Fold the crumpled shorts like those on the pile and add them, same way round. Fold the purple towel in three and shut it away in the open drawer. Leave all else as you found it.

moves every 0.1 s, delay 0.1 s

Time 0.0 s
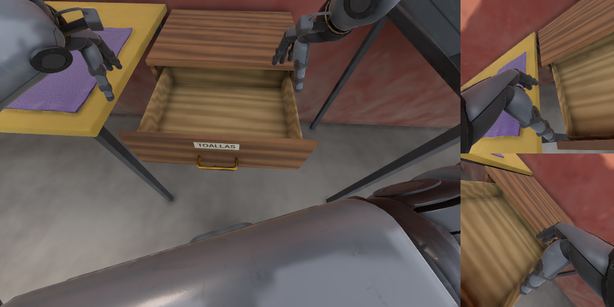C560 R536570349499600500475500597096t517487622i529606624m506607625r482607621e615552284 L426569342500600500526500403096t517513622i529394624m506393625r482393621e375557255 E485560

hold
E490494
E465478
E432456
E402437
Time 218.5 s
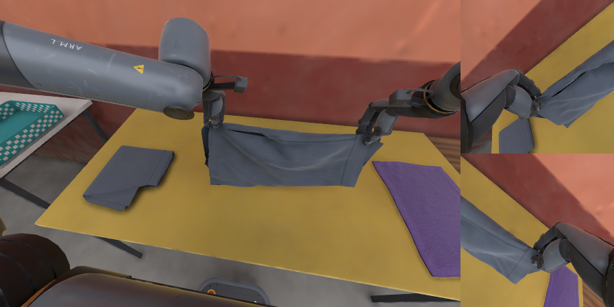C549 R584577327499600491516509598001t517540622i524558624m506558624r487553621e621524227 L489577342498600491484491402000t518456620i525440624m506439624r487443621e400510290 E509549

R500499496498500501500 L498500495499500501500
R499500492497500501500 L497500491497500501500
R499500489496500501500 L497499488496500501500
R498500488495500501500 L497500487495500501500
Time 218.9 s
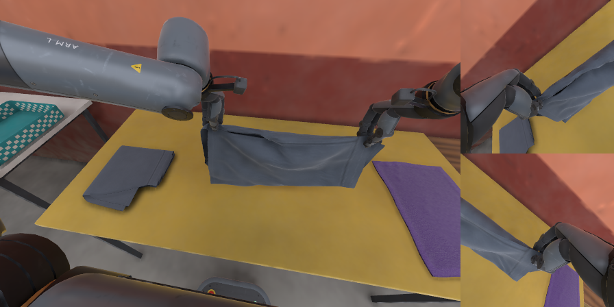C549 R584577324498599488516512598001t517540622i524558624m506558624r487553621e621525226 L488577340497599488484488402000t518456620i525440624m506439624r487443621e400510289 E509549

R498501487495500501500 L496501486495500501500
R499502487494500501500 L495502485494500501500
R499502486493500501500 L495503484494500501500
R498503485493500501500 L496503483493500501500
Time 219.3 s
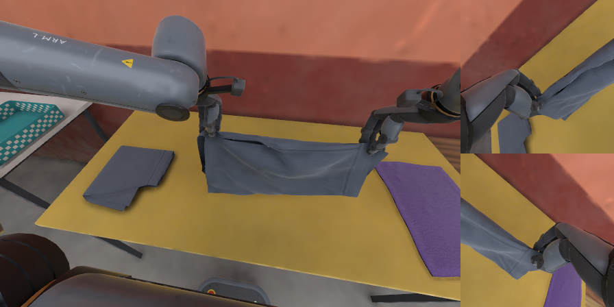C549 R583577319496598480516520597001t517540622i524558624m506558624r487553621e621525225 L486577333496598480484480403000t518456620i525440624m506439624r487443621e398510288 E509549

R498505484493500501500 L496504483492500501500e498496495
R498506484492500501500 L495506482492500501500
R499508485491500501500 L496507483491500501500
R499509486490500502500 L496509484490500502500
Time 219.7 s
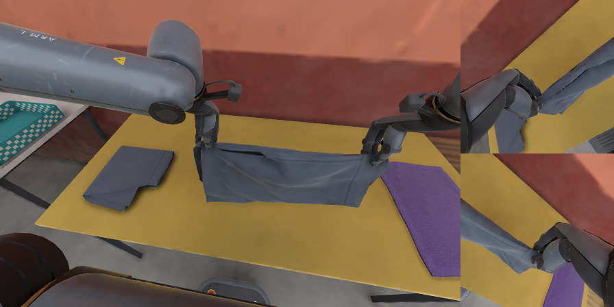C549 R582580312495595469516531594001t517540622i524557624m506558624r487553621e621526224 L484580325495595469485469406000t518456620i525440624m506439624r487443621e397510286 E509549

R498510487489500502500 L496510486490500502500
R498512488490500501500 L497512487490500502500
R498517489493500501500 L497516489492500501500
R499521489495500501500 L498520489495500501500e503500504
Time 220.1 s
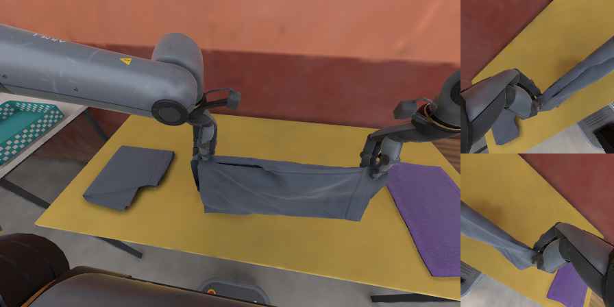C549 R581585306492589456515545588001t517540622i524557624m506558624r487553621e621526225 L483585319492589456486455412000t518456620i525440624m506439624r487443621e398510287 E509549

R499523491496500501500 L499523491496500500500e513482498
R500523493497500500500 L500524493497500500500e525466494
R501524496 L499523497e525470496
R501522500 L499522501e517487503
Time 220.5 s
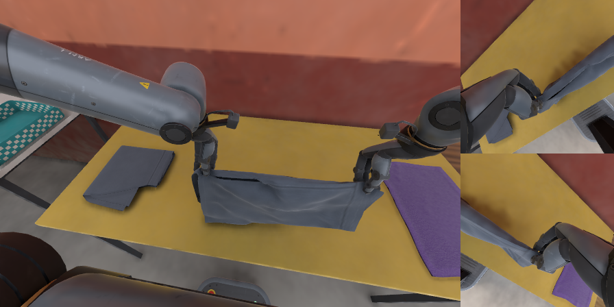C549 R581595302492587451514550586001t517540622i524557624m506558624r487553621e622527226 L483595316492587451486450414000t518455620i525440624m506439624r487443621e404504287 E509549

R500520506 L500520506e511499509
R500519512501500500500 L500519512501500500500
R502518517502500500500 L501518517502500500500
R504517520502500500500e497493521 L503517521
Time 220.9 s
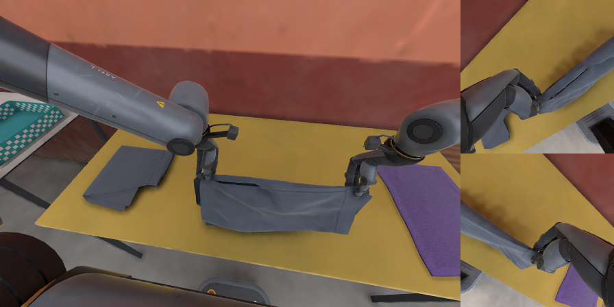C549 R581604306492587452514549586001t517540622i524557624m506558624r487553621e622526230 L483604319491587452486451414000t518455620i525440624m506439624r487443621e410501290 E509549

R505516523502500499500 L505516524502499499500
R505515525502500499500 L505516526503500499500e506514517
R504516526502500500500 L503516526e504518517
R504516527502500500500 L503516527502500500500
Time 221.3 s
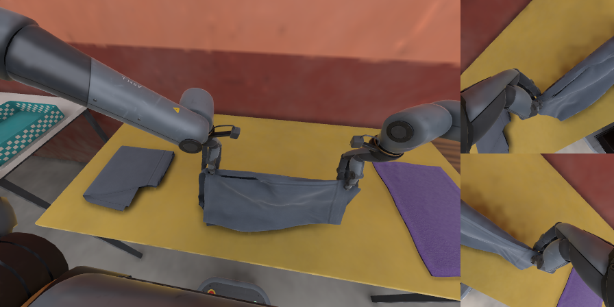C549 R583611316492588454514547587001t517540622i524557624m506558624r487553621e620524241 L484611329492589454485453413000t518455620i525440624m506439624r487443621e414505298 E509549

R505516525503500499500 L504516526502499499500
R505517523 L504516524503499499500
R504517521503500499500 L503516522503500500500
R503516520504500499500 L503517520503500500500e503519513
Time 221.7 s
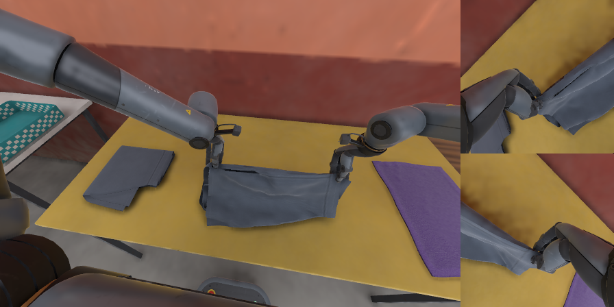C549 R585619327493589456514545588001t517540622i524557624m506558624r487553621e618525252 L486618340492590457486456411000t518455620i525440624m506439624r487443621e419510304 E509549

R504517519504500499500 L503518520504500499500e500521512
R504518519504500499500 L502518520504500499500
R503517519504500500500e494505517 L502518519504500499500
R504517519504500500500 L503518519504500499500
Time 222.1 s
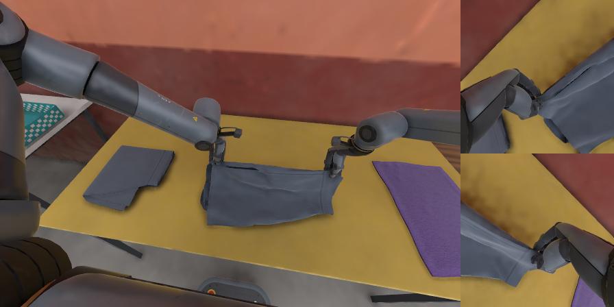C549 R586626335493592461515540591001t517540622i524557624m506558624r487553621e616528260 L488626349493592461485460410000t518455620i525440624m506439624r487443621e421517309 E509549

R504518518504500499500 L503518519504499499500
R504518518504500499500 L503518519504499499500
R503517519504500499500 L502518520504500499500
R503517520504500499500 L502517520504500499500
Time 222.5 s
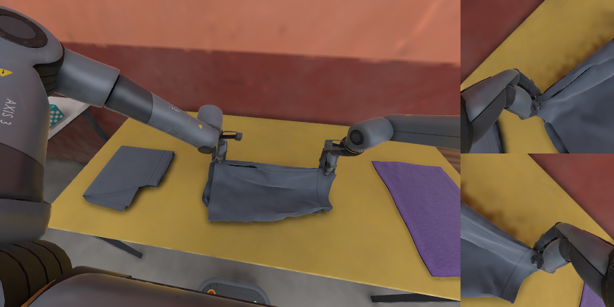C549 R588635343494594465515535592001t517540622i524557624m506558624r487553621e613532267 L489634357494594466485465407000t518455620i525440624m506439624r487443621e425524313 E509549

R504517520504500499500 L502517520504500499500
R504516519504500499500 L503516520504499499500e510514507
R504515518504500499500 L503515520504499500500e510513506
R503514518504500500500 L503514519504500500500e505517505
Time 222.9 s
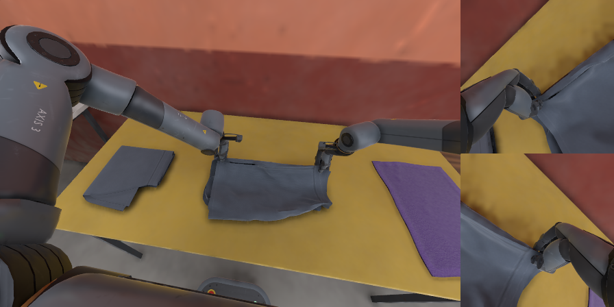C549 R589642352495595470515530594001t517540622i524557624m506558624r487553621e611537273 L491642366495595471484470406000t518455620i525440624m506439624r487443621e429530317 E509549

R503512517504500500500 L502513518504500499500e499521504
R503511516504500499500 L501511518504499499500e498520503
R503510516504500499500 L501510517504499499500e502516503
R503509515504500499500t503525488 L502509515504500499500
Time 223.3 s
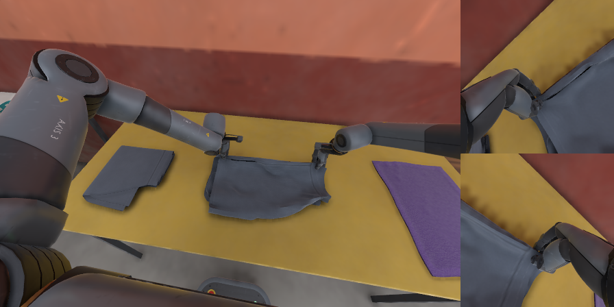C549 R590648360496597475516525596001t517540622i524557624m506558624r487553621e608543278 L492647374495597476484475404000t518455620i525440624m506439624r487443621e431538319 E509549

R503508514 L502508514
R502508512503500499500 L502507513503500500500
R502507511 L501506512
R502505510503500500500 L500506510502500499500
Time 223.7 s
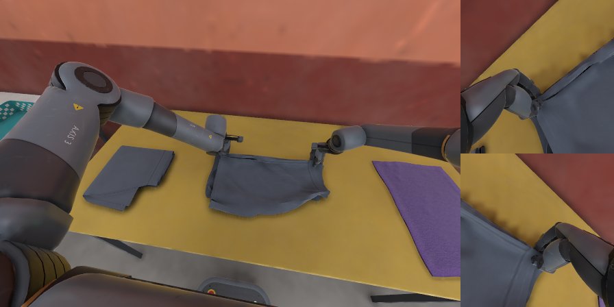C549 R591651366497598480516521597001t517540622i524558624m506558624r487553621e606548281 L493651380496598480484480403000t518455620i525440624m506439624r487443621e433543320 E509549

R502504509 L501505509502500499500
R502504507502500499500 L501504508502499500500
R501503505 L501503505502499500500
L500501502
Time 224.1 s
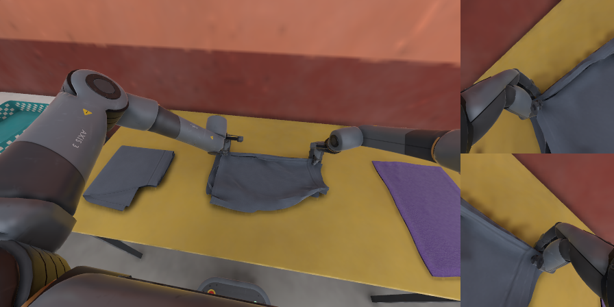C549 R592653370497598482516518597001t517540622i524558624m506558624r487553621e604551283 L493653383496598482484482403000t518455620i525440624m506439624r487443621e435546320 E509549

Rr500499500
hold
R501499500
hold
Rt503522491i499485494m500492497
R500500500t502518493i499487495m500494497 L500500501
